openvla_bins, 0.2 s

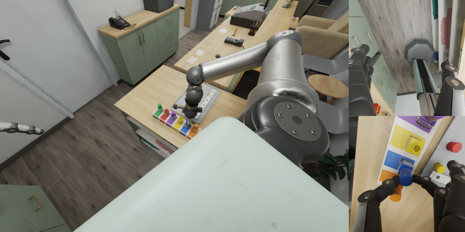R 87 23 704, 1 51 86, 12 -85 51, 18, tips 0 -20 144, 23 78 145, 0 16 146, -23 84 143. L -481 85 331, 0 54 84, 79 -52 34, 126, tips 0 76 145, 23 -74 147, 0 -74 147, -23 -74 147. Base. Head -38 57. Camera 1578, 0 -54 -84

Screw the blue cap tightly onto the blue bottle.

129 128 128 128 161 179 7 128 128 128 128 128 128 128 128 128 128 128 128 128 128 128 128 128 128 255 128 128 128 128 128 128 128 128 128 128 128 128 128 128 128 128 128
